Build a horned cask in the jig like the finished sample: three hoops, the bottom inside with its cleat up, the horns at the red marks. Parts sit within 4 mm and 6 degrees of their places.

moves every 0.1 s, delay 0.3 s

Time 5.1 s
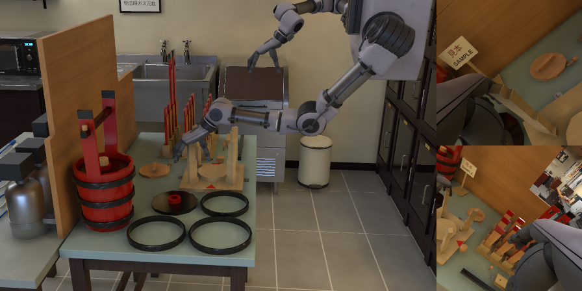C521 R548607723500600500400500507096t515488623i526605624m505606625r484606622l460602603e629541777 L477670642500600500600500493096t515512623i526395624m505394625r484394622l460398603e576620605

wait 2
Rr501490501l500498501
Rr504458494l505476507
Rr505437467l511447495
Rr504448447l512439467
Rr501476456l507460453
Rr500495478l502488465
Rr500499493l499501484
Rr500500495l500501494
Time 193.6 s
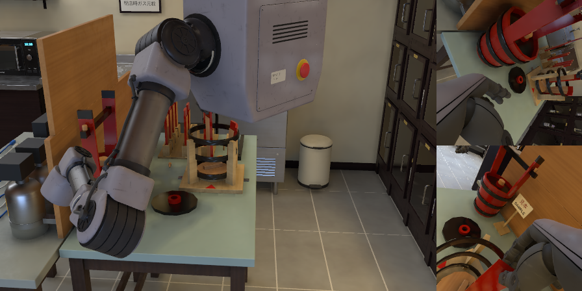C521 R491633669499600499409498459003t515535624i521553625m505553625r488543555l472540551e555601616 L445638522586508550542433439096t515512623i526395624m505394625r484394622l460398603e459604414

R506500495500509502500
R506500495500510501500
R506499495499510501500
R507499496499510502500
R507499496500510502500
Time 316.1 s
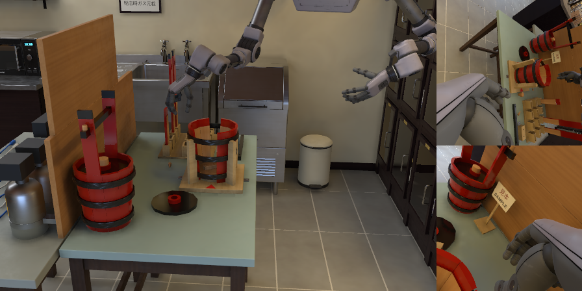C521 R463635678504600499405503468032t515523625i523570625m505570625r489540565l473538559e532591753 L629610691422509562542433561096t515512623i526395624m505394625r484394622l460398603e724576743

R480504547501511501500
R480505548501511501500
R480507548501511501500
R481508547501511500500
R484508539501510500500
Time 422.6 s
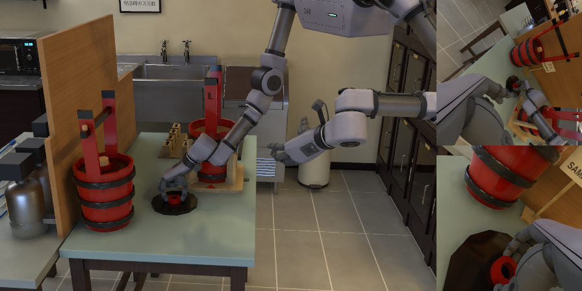C521 R462697614500600500400500508038t515519624i523572626m505572625r489540565l473538559e543597639 L549611542486508599572433516096t515512623i526395624m505394625r484394622l460398603e655576514

R495478502501500501500l500500498
R490466505504500503500r500500497l500500498
R479459510507501504500m500479492r500501497l500500498
R471457514510502504500
R469455515510503503500r500501498l500501498
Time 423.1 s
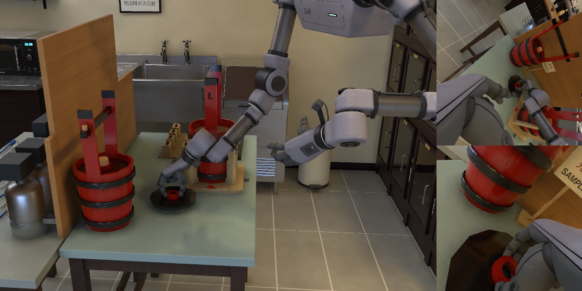C521 R460690615498600501400498508035t514521624i523571625m505572625r489540560l473538555e546598639 L549611542486508599572433516096t515512623i526395624m505394625r484394622l460398603e655576514

R473454515509503502500
R477453516509503502500t506539485r500501498l500501498
R480450517508503502500
R484450516506503501500
R488448517506503501500r500501500l500501499
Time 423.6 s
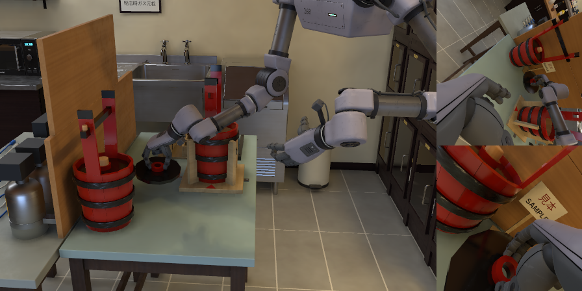C521 R446666623493598517401491511035t514522624i523571625m505572625r488542557l473539552e547598640 L549611542486508599572433516096t515512623i526395624m505394625r484394622l460398603e655576514

R492447517505503501500
R497449517503503500500
R502447517
R506447517501501501500
R511448516500501501500
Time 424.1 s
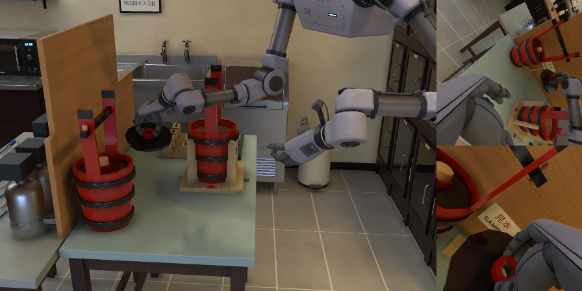C521 R439638632492596527402487515035t515521624i523571625m505572625r488543556l472540551e544598641 L549611542486508599572433516096t515512623i526395624m505394625r484394622l460398603e655576514

R516452519498500502500
R522460525495499506500
R528475532495499508500
R533497535496499506500
R537512535496498503500
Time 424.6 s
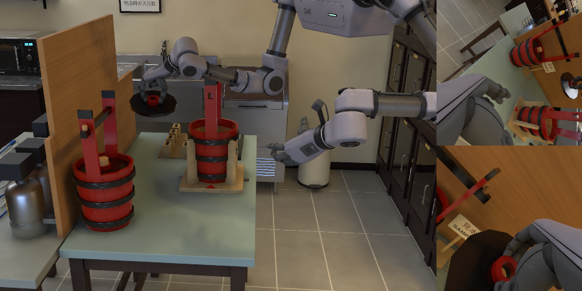C521 R445611642488596525403484516035t515521624i523571625m505572625r488543556l472540551e545599646 L549611542486509599573433516096t515512623i526395624m505394625r484394622l460398603e655576514

R542518531496497500500
R544518525495496497500
R547517520494495495500
R549516516494495492500
R549517511493496490500
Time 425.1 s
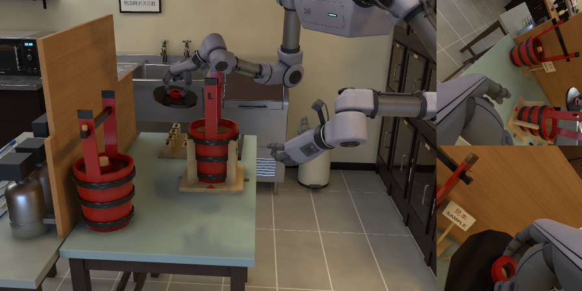C521 R465613660481597516403479514035t515521624i523571625m505572625r488543556l472540551e566598677 L549611542486509599572433516096t515512623i526395624m505394625r484394622l460398603e655576514

R545517507493497490500
R535515502494499492500
R523512499495500494500
R511506499
hold
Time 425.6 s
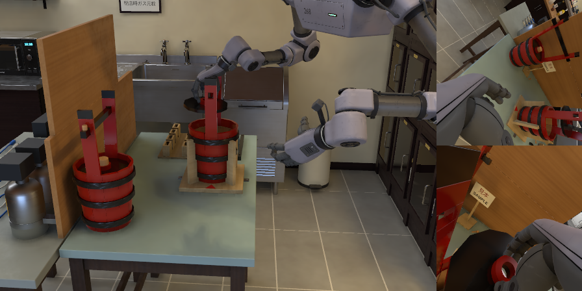C521 R491622666496600504400495508035t515521624i523571625m505572625r488543556l472540551e585580707 L549611542486508599572433516096t515512623i526395624m505394625r484394622l460398603e655576514

hold
R500513499
R501526499500501499500
R501530498500502499500
R500527499
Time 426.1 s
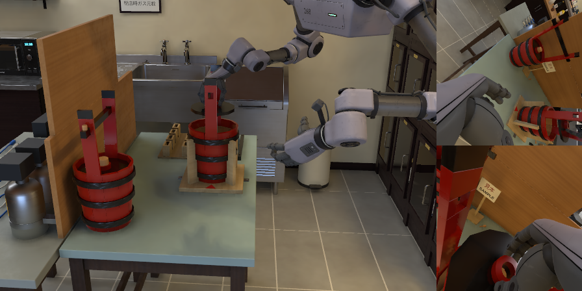C521 R495625666499600500400499508035t515521624i523571625m505572625r488543556l472540551e589576709 L549611542486508599572433516096t515512623i526395624m505394625r484394622l460398603e655576514

R500522499500501500500
R500517500
R500515500
R500515500
R500515500
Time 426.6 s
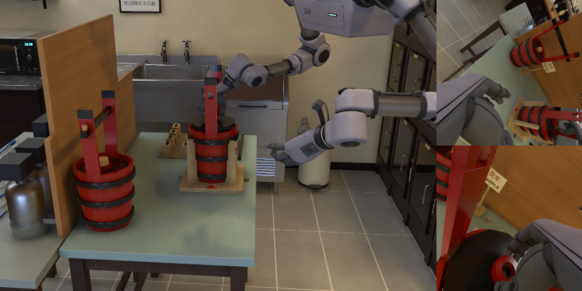C521 R496639665501600500401501510035t515521624i523571625m505572625r488543556l472540551e593583698 L549611542486508599572433516096t515512623i526395624m505394625r484394622l460398603e655576514

R500513500
R500508500
hold
hold
Rt503530491i499484496m500485495
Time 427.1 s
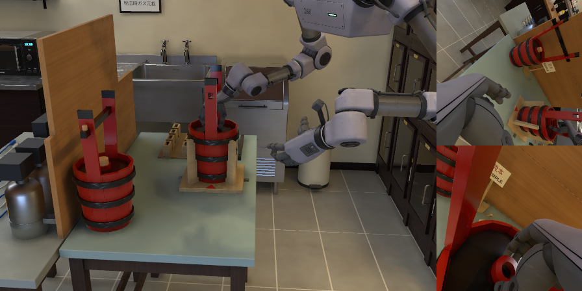C521 R496647665500600500401500510035t515521624i523571625m505572625r488543556l472540551e594585694 L549611542486508599572433516096t515512623i526395624m505394625r484394622l460398603e655576514

R501501500t501511498i500495499m500495499
R501500500t500499500i500501500m500500501
Rm500501500
R500499500i500501500
R500497500t500500499m500501499
R500487500t500498500i500503500m500503500
R503478500t500494500i501507500m500507500r500499503l500499502
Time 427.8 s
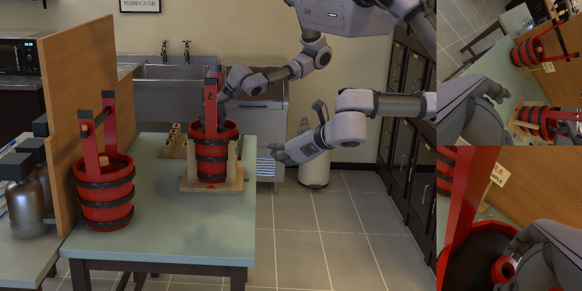C521 R496647665500600500401500510039t515519624i523573625m505573626r488543556l472540551e594585694 L549611542486508599572433516096t515512623i526395624m505394625r484394622l460398603e655577514

R516478498t500491500i501510500m500510500r500499505l500499504
R530482495t500492500i501509500m500509500r500499505l500499505
R540485493m500505500r500499505l500499505
R543485493i500502500m500501500r500499504l500499504
R536490494r500498504l500499503
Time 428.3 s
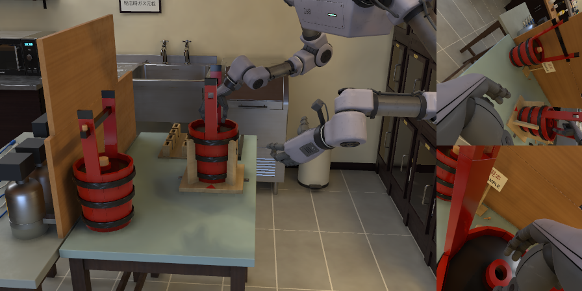C521 R498639665500600500401500510051t515514624i523579625m505580625r488542559l473539553e597582696 L549611542486508599573433516096t515512623i526395624m505394625r484394622l460398603e655576514

R527494495500500500500l500500502
R515497497r500499502
Rt500501500l500500501
R500500500
hold
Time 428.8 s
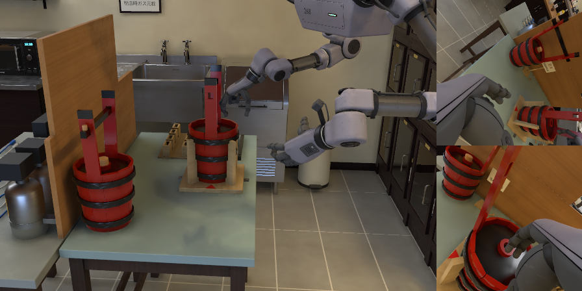C521 R518633662500600501401500510061t515509624i524584625m505585625r489540565l473538559e620573682 L549611542486508599572433516096t515512623i526395624m505394625r484394622l460398603e655577514

hold
B497498502
B493495506
B488492511
B483489515
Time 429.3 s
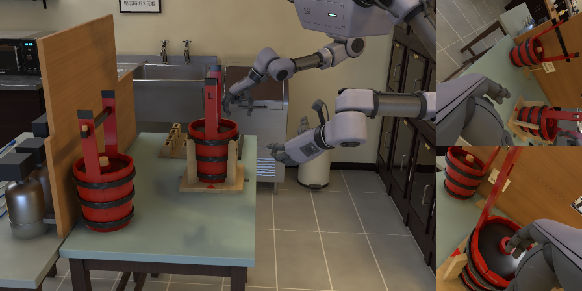C521 R519633662500600500401500510060t515509624i524584625m505585625r489540566l473538560e621572681 L549611542486508599572433516096t515512623i526395624m505394625r484394622l460398603e655576514

B478485520
B474482523
B470479527
B466476531
B462474535
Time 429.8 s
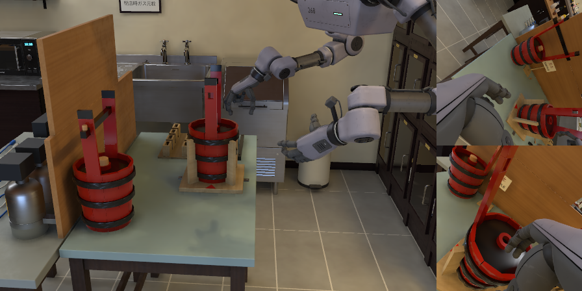C521 R522633667500600501400500505060t515509624i524584625m505585625r489540566l473538560e622572690 L558611549481509598571433520096t515512623i526395624m505394625r484394622l460398603e664576525

B458471539
B455468541
B453466543
B450464547
B448463548
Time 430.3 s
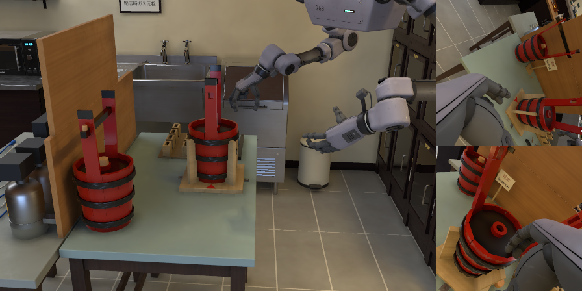C521 R527633679500600501400501492060t515509624i524584625m505585625r489540566l473538560e623572714 L578611567468509594568433529096t515512623i526395624m505394625r484394622l460398603e685576555

B446461550
B443459552
B443458553
B443458553
B441457555
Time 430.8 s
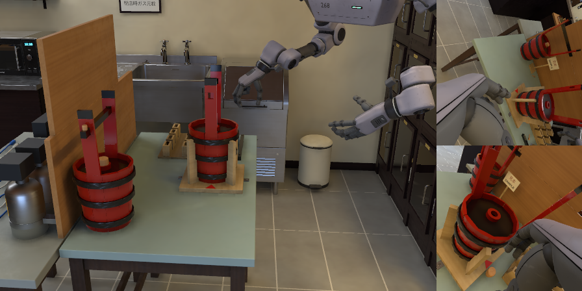C521 R531633697500600501404500473060t515509624i524584625m505585625r489540566l473538560e619572748 L602611596451509587562433541096t515512623i526395624m505394625r484394622l460398603e708576603

B441458554
B442458554
B442458554
B443459552
B445460551
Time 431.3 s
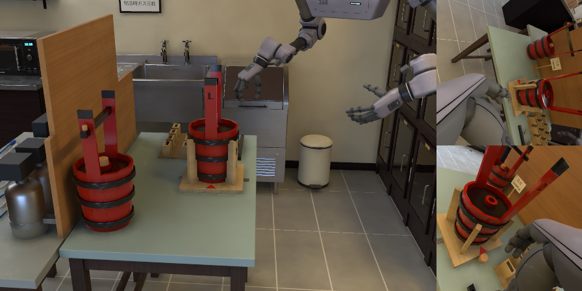C521 R531633717500600501411500454060t515509624i524584625m505585625r489540566l473538560e607572786 L622611634434509575552433553096t515512623i526395624m505394625r484394622l460398603e724576662

B447461549
B448462548
B450465546
B454467543
B458470539
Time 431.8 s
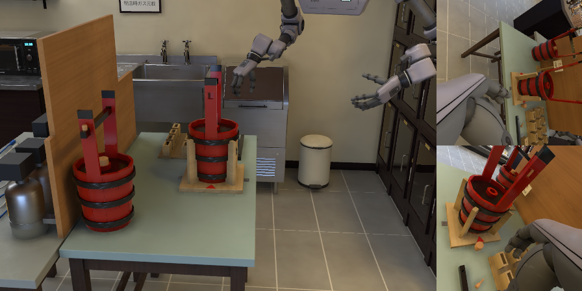C521 R527633737500600501422500438060t515509624i524584625m505585625r489540566l473538560e588572819 L632611673421509561540433562096t515512623i526395624m505394625r484394622l460398603e728576721

B459471537
B463475533
B467477530
B472481526
B476484522
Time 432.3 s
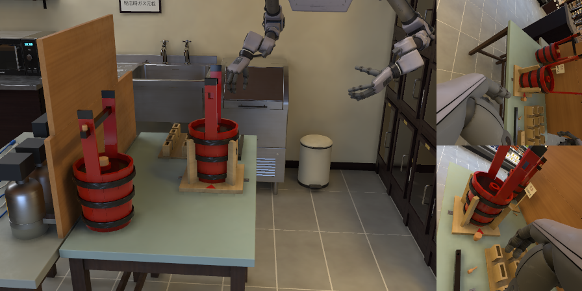C521 R522633751500600501432500426060t515509624i524584625m505585625r489540566l473538560e569572843 L636611704412509548530433568096t515512623i526395624m505394625r484394622l460398603e722576769

B481487518
B485490513
B490493509
B495496505
hold
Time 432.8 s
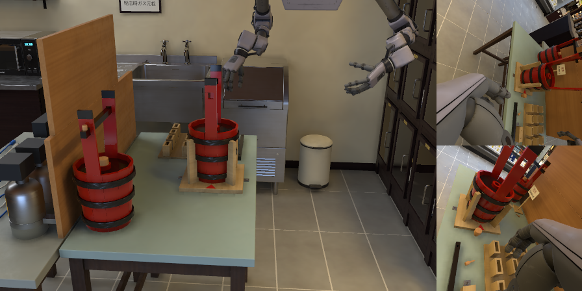C521 R518633759500600501439500421060t515509624i524584625m505585625r489540566l473538560e555572855 L635611722409508540524433570096t515512623i526395624m505394625r484394622l460398603e715576796

hold
hold
hold
R497506487500504500500
R493513474500508500500
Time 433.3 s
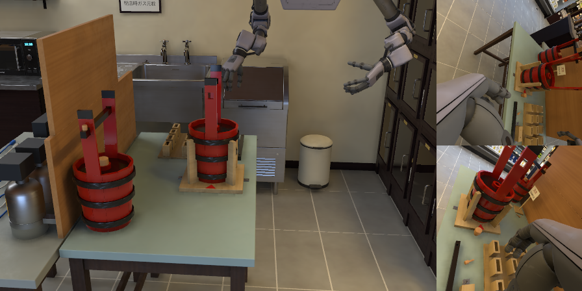C521 R517633760500600500440500420060t515509624i524584625m505585625r489540566l473538560e553572857 L635611724408508539523433570096t515512623i526395624m505394625r484394622l460398603e713576801

R491521465500511500500
R490528463500512500500
R490531461500512500500
R490532462500513501500
R490533462500513501500
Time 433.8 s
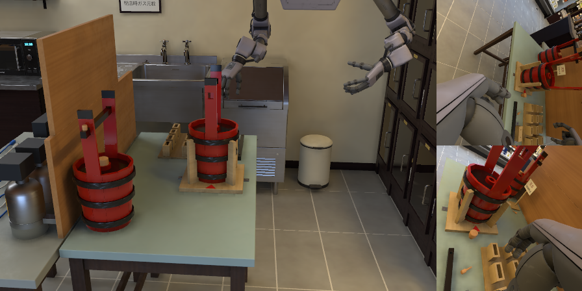C521 R514640748500600501430501428060t515509624i524584625m505585625r489540566l473538560e553582847 L635611724408508539523433570096t515512623i526395624m505394625r484394622l460398603e713576801

R491533463499513500500
R490533463499513500500
R490534464500513501500
R490535463500513501500
R491534464500512500500
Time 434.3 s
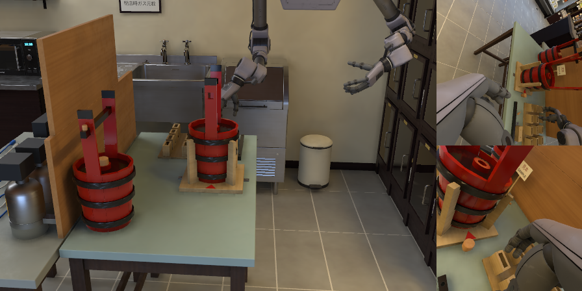C521 R509658727500600500415500448060t515509624i524584625m505585625r489540566l473538560e550596821 L635611724408508539523433570096t515512623i526395624m505394625r484394622l460398603e713576801

R491535465500512500500
R491535466500513501500
R492531472500511501500
R495523482500507500500
R497513493500504500500
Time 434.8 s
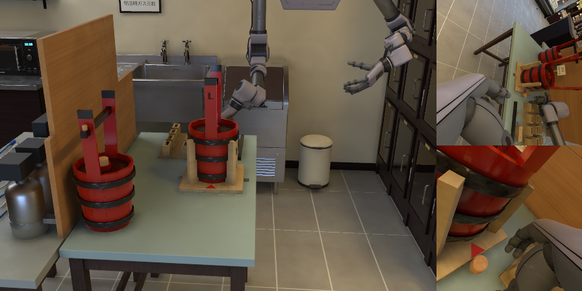C521 R504678707500600500405500470060t515509624i524584625m505585625r489540566l473538560e546601793 L635611725408508539523433570096t515512623i526395624m505394625r484394622l460398603e713576801

hold
hold
hold
R501509500t500502500i500498500m500498500
R501517500t500506500i500495500m500495500
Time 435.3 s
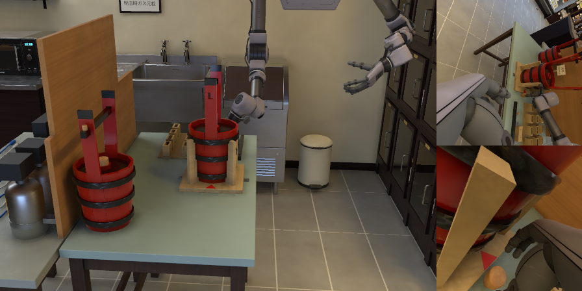C521 R502686700500600500402500479060t515509624i524584625m505585625r489540566l473538560e544599775 L635611724408508539523433570096t515512623i526395624m505394625r484394622l460398603e713576801

R501518500
R500516500t500505500i500495500m500495500
R500510500t500504500i500495500m500495500
Ri500495500m500495500
Rt500503500i500495500m500495500
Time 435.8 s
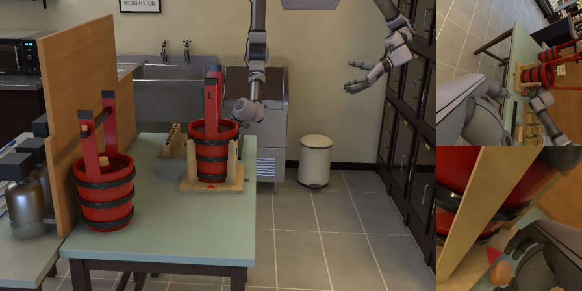C521 R503693700500600500402500479051t515514624i523580625m505580625r489540566l473538560e543598771 L635611724408508539523433570096t515512623i526395624m505394625r484394622l460398603e713576801

Rt500503500i500495500m500495500
Rt500504500i500495500m500495500
Rt500504500i500495500m500495500
Rt500504500i500495500m500495500
Rt500504500i500495500m500495500
